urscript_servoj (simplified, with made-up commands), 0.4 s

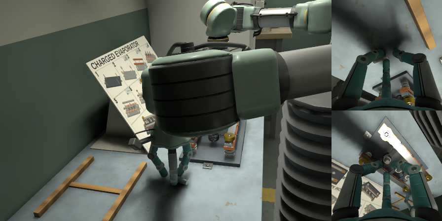R joints 87 30 -80 123 -130 122 128, 393 -98 965, -1 1 -100, -22 97 1, 24, tips 0 -20 146, 17 10 147, -18 10 146. L joints 92 39 -105 110 -121 92 34, 462 181 871, 0 0 -100, 99 -17 0, 20, tips 0 24 146, 15 -8 150, -10 -7 145. Torso joints 350. Base. Camera 272 738 1289, 31 -87 -39, -95 -30 -8
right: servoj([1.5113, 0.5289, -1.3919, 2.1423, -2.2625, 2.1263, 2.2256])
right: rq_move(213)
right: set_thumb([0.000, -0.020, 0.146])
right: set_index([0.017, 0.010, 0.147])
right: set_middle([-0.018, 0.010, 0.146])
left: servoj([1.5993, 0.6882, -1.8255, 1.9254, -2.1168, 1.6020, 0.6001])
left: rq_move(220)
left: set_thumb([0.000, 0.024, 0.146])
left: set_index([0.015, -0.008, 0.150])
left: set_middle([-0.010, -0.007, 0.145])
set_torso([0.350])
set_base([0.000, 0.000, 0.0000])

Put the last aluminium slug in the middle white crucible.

right: servoj([1.5114, 0.5289, -1.3917, 2.1437, -2.2626, 2.1266, 2.2267])
right: set_thumb([0.000, -0.019, 0.146])
right: set_middle([-0.017, 0.010, 0.147])
left: servoj([1.6711, 0.6974, -1.8027, 1.9460, -2.0687, 1.6602, 0.5726])
left: rq_move(247)
left: set_thumb([0.000, 0.023, 0.146])
left: set_index([0.011, -0.007, 0.148])
left: set_middle([-0.008, -0.005, 0.145])
set_base([0.000, 0.000, 0.0001])
